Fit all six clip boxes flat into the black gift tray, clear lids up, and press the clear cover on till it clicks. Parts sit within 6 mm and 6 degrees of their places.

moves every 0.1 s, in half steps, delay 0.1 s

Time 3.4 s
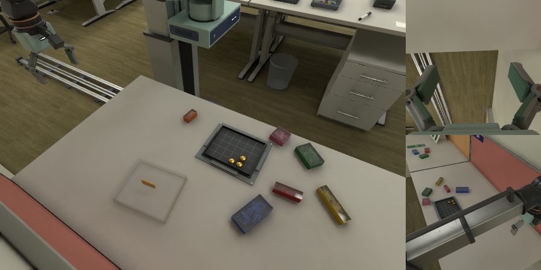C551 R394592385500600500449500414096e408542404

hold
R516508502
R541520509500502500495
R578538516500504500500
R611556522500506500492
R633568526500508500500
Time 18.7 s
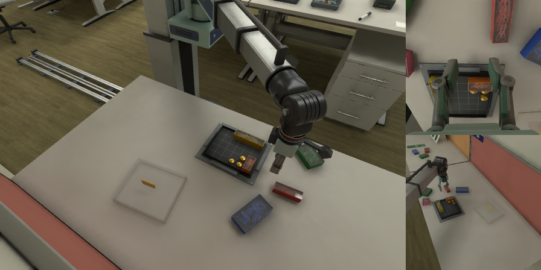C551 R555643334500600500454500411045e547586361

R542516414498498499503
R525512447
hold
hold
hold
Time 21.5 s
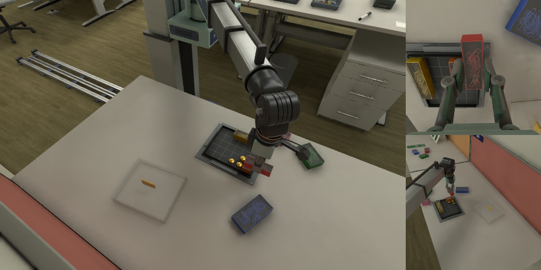C551 R536640337500600500452500412026e534584359

R373510584500506500500
R386516574502506501500
R408520561
R429522547
R457516530
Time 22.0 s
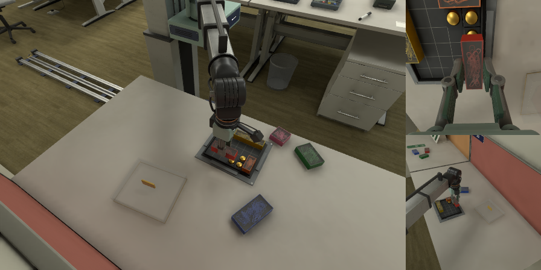C551 R513643352501600500449500414026e512586376

hold
hold
hold
hold
R500504500500500503500
R498510499501500506500
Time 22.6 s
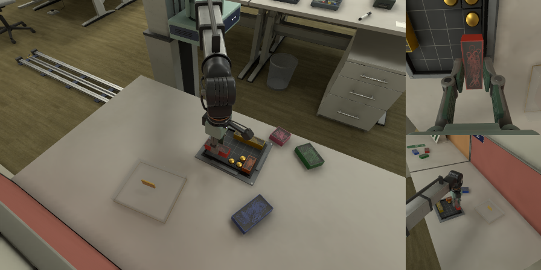C551 R509644355500600500449500414026e508587379

R498518499
R498526499
R499530502
R499532502
R500530500
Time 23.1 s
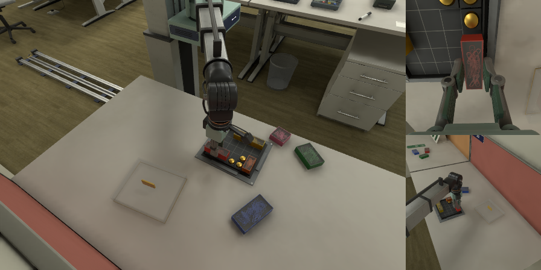C551 R509649355498600501449500414026e509590379

R500524500
R500516500
hold
hold
R500504500502500501510
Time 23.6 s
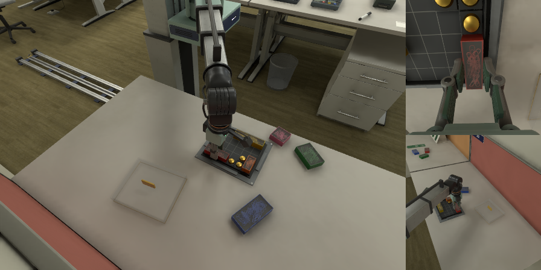C551 R509652355498600501449499414026e509594379

R500504500502500501509
hold
hold
R500496500
R500474500
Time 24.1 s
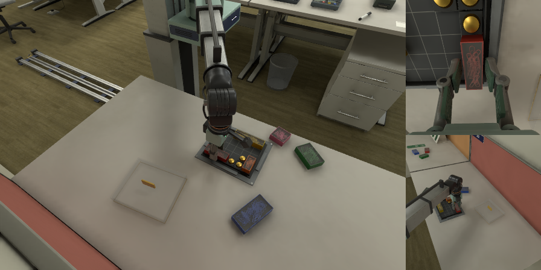C551 R509653355498600501449500414035e509595379

R502452497500502500500
R511446478500512500500
R523454457500528500508
R530474445500554500500
R531486443500576500514
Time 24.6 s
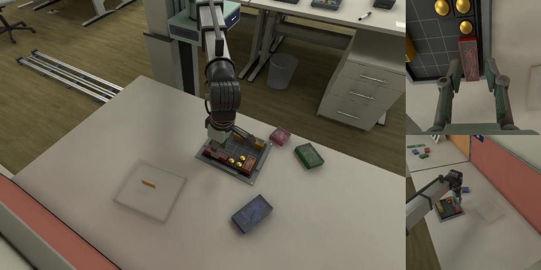C551 R511645351498600501441500419037e510588376

R531492443497592500500
R533496440497600500506
R535498434497604500500
R539500429498604499505
R538500426498604499500
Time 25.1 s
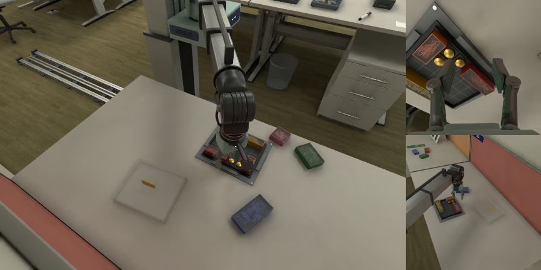C551 R517643339498600501404499471058e515586364

R540500425498604499506
R540502427497604500500
R539502429497604500505
R538502433497604500500
R535502434498602499503
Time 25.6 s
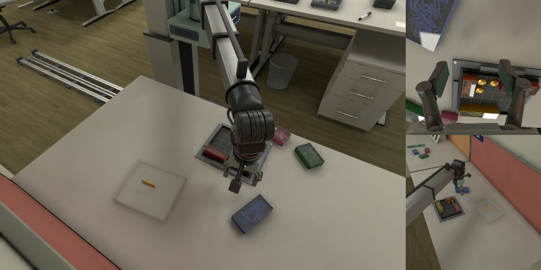C551 R525644324499600501409499541072e522587350

R536504432498586499500
R537506428498566499500
R538510431498540499500
R536510437
R525508457500508500500
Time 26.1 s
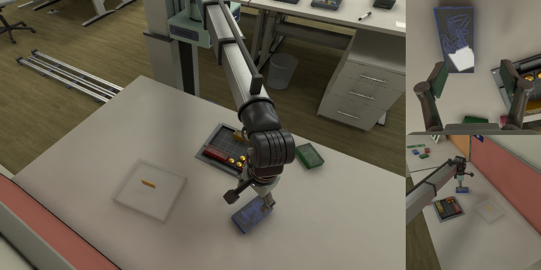C551 R533645310500600500440500580075e528587336

R514504475
R504502491
hold
hold
R492516494
R484532488
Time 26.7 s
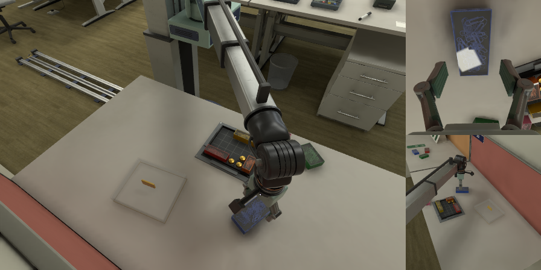C551 R535646306500600500441500581075e531588331

R482542487
R487542488
R492538494499500502500
R497534498499500502473
R498524499
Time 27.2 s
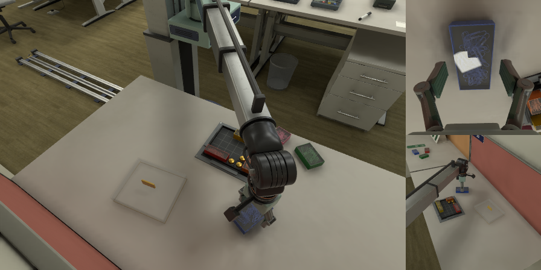C551 R532652304500600500441500581075e529595329

hold
hold
R500502500
R500482500
R499458504500500500493
R493430525500498500504
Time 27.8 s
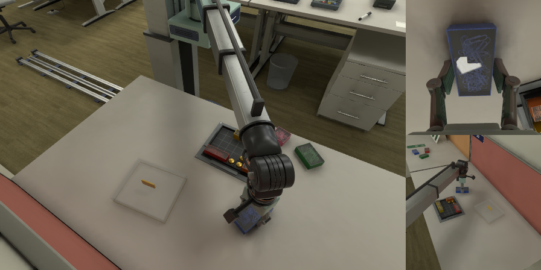C551 R532655304500600500441500581054e529597329

R487416553500494500500
R477432590500484500500
R469456620500476500500
R465478639500470500500
R462492647501470498500
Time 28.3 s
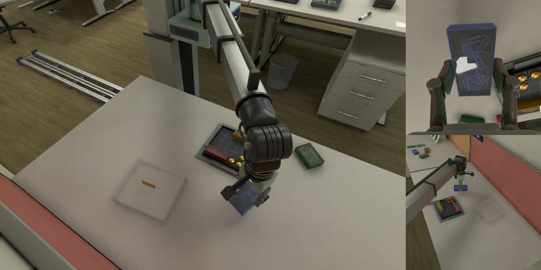C551 R529642316500600499436500577054e526585341

R462498649501470498500
R461500651503470500500
R461502651502470501500
R463504648502470501500
R464510636500476500500
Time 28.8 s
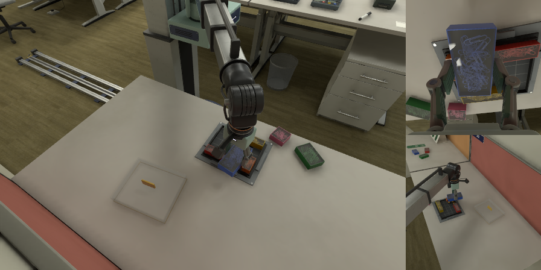C551 R521641345500600500421500562054e519584370

R470516623500482500500
R475520599
R480520575
R488514546
hold
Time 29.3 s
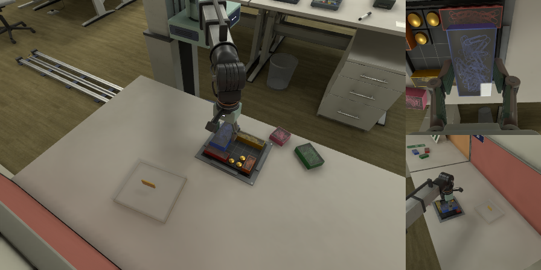C551 R516644369500600500414500552054e513587394

hold
hold
hold
R500504500
R499510502
R499518502499500502500
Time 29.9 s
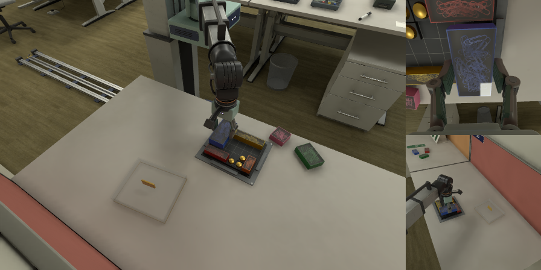C551 R515645372500600500414500552054e513588397

R499524502
R500530500
R500532500
R500528500
R500524500
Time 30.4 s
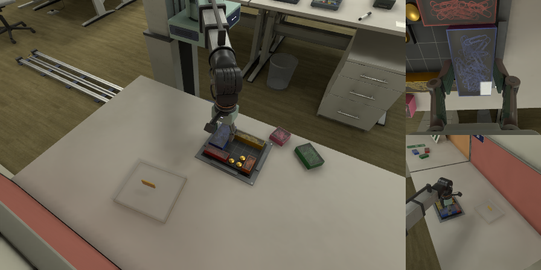C551 R515651372499600499414500552054e513592397

hold
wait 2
R500502500
hold
R500502500500500500510
R500502500500500500509
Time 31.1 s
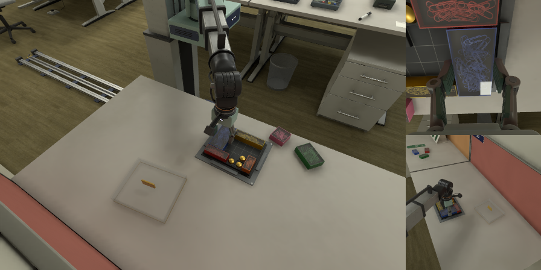C551 R515653372500600500414500552054e513594397

hold
hold
R500486500
R500462500
R522448501500502500500
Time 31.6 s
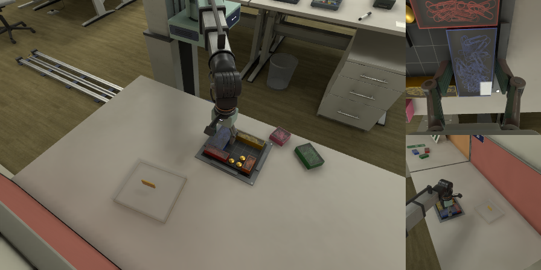C551 R515653372500600500414500552063e513594397

R558446504500508500500
R599460505500514500506
R634476506500522500500
R654488509500526500509
R664496509501528498500
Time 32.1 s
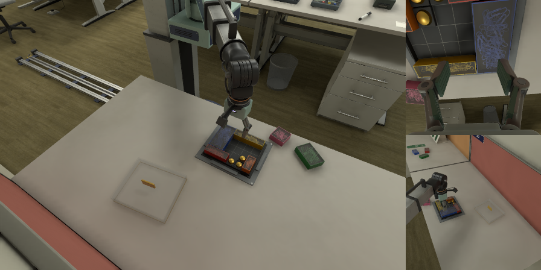C551 R527644372499600500418500557069e523587397

R661502509501526498500
R652506508501524498500
R632508508
R608510507500510497500
R574510506
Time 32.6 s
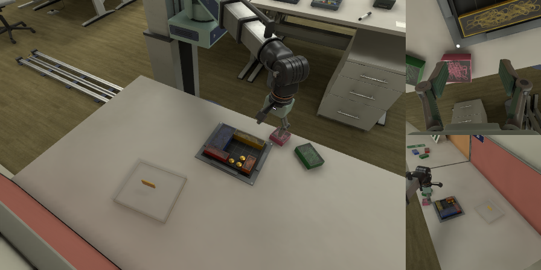C551 R558644374499600500429499570073e550587397

R542508504
R519504502500500500500
hold
hold
hold
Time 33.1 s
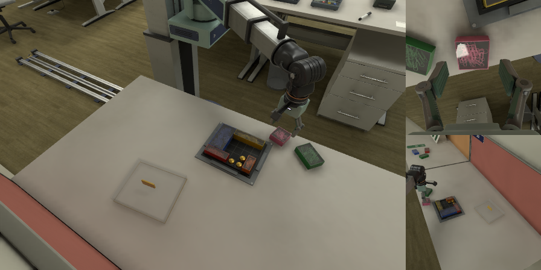C551 R568646375500600500430500572073e558588398

hold
R498516499
R498534499
R498544499
R500542500
R500536500
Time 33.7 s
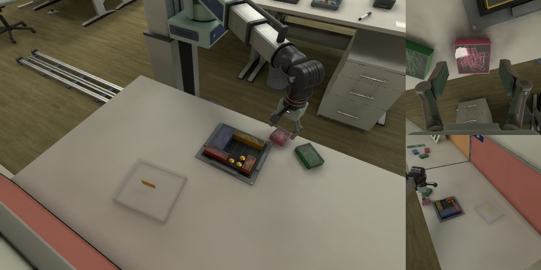C551 R568650375500600500430500571073e558592398

R500532500500500500475
R500524500
hold
hold
hold
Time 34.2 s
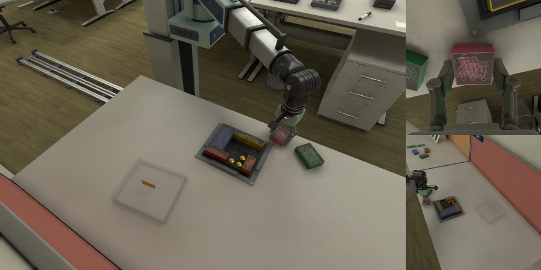C551 R568655375500600500430500571054e558597398

hold
R500498500500500500494
R500478500
R497452498
R480426487500494500500
R453416472500488500500
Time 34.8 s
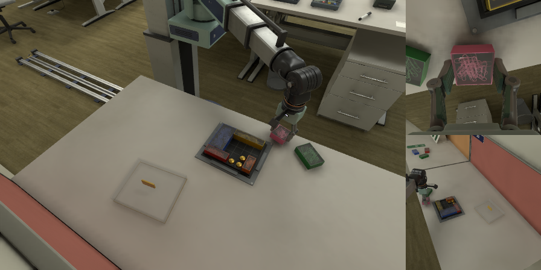C551 R567651374500600500430500571054e558594397

R421434452500474500500
R394464437500464500500
R384492432500464500500
R387510434500470500500
R408520445500480500500
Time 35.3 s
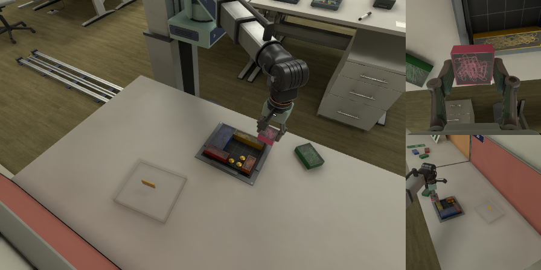C551 R550642364500600500418500557054e545585389

R430522460
R457518475
hold
hold
hold
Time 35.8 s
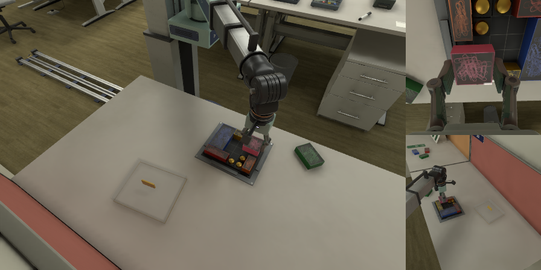C551 R539645357500600500414500551054e534588382

hold
R498504499
R498510499
R498518499
R500526500
R500530500
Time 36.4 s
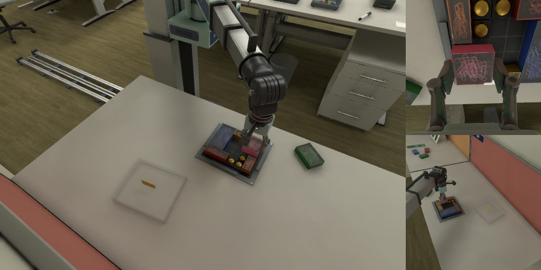C551 R539646357500600500414500551054e533589382

R500532500
R500530500
R500524500
R500516500
hold
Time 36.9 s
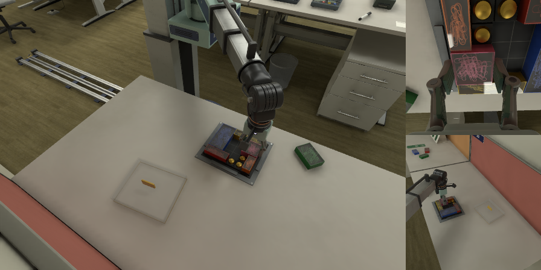C551 R539652357500600500414500551054e533594381

hold
hold
R500502500500500500510
R500502500500500500509
hold
hold
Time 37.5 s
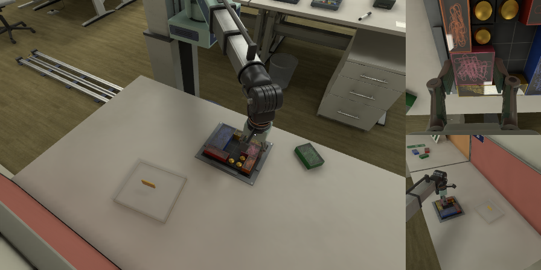C551 R539653357500600500414500551056e533595382

hold
hold
R500488500
R500468500
R513452500500498500500
R534446498500494500500
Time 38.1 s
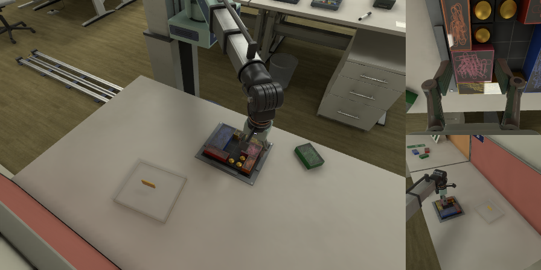C551 R539651357500600500414500551063e533594382

R561454496500478500504
R583470493500452500500
R603484490500430500508
R622492487500416500500
R632498488500412500503
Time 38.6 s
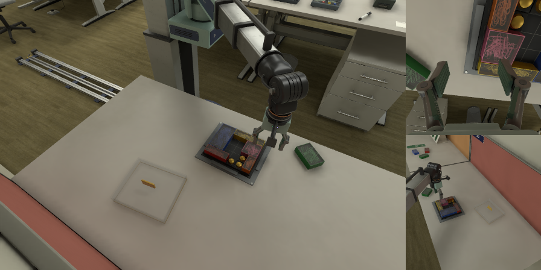C551 R553644356500600500404500527071e544587380

R634502489500410500500
R626504490500422500500
R617508491501442498500
R602508492501464498500
R583510493
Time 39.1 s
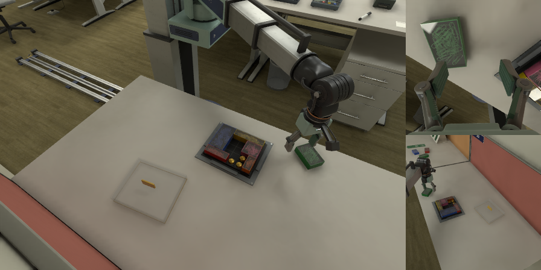C551 R578644354500600500403500474074e567587377

R558508496
R534506498
hold
hold
hold
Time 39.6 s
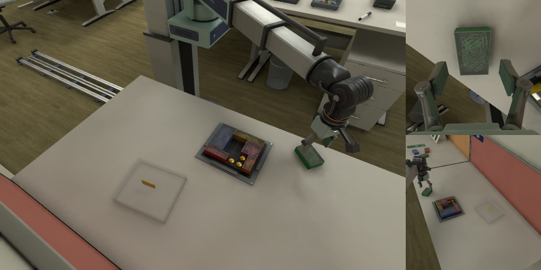C551 R588646353500600500405500469074e577588375

hold
R500518500
R500536497497500500500
R500546497
R501542498499500502474
R500528500500500500500
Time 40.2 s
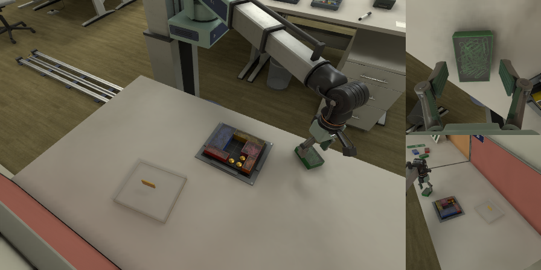C551 R588651353500600499405500469074e577592376

hold
R500506500
R500500500
R500478500
R494452501
R471426505500508500500
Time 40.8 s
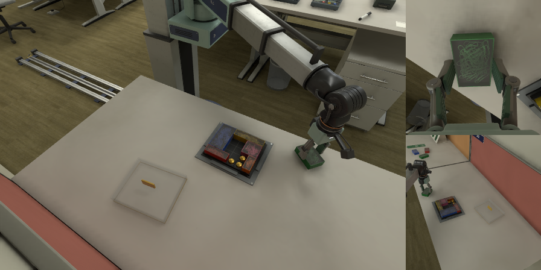C551 R588652353500600500405500469054e577594376

R437418510500520500500
R396438514500542500500
R365460518500562500500
R347482522500574500500
R339492524500576500500
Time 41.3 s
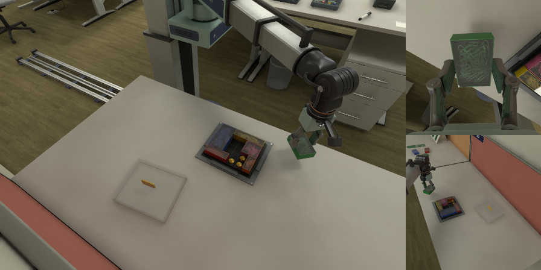C551 R574640355500600500401500487054e565583378

R336498524500578500500
R336504524502576501500
R347510522502566501500
R361516520502552501500
R388520515500532500500
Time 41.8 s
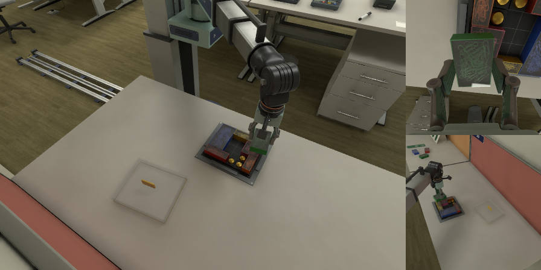C551 R542639359500600500408500539054e536583384

R413522512
R447516507
R474510505
hold
hold
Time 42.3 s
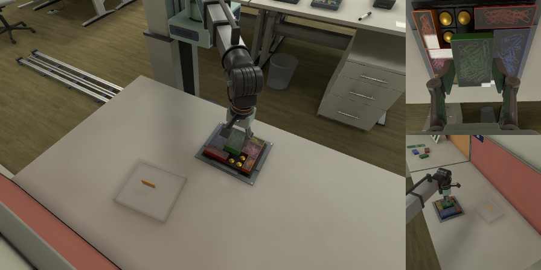C551 R525643362501600500414501551054e521586386

hold
R498502499500500503500
R498508499
R498516499
R500522500
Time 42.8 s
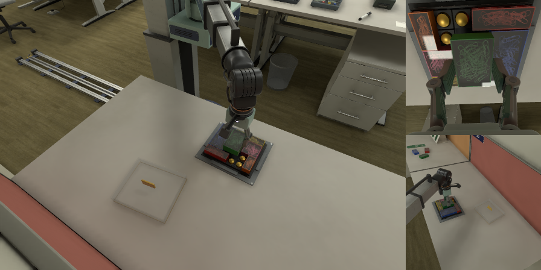C551 R525644362499600500414499551054e522586386

R500524500
R500526500
R500524500
R500522500
hold
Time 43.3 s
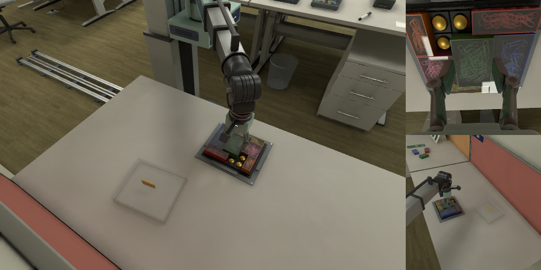C551 R525649362499600500414499551054e522590386

hold
R500502500
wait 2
R500502500500500500510
R500502500500500500509
hold
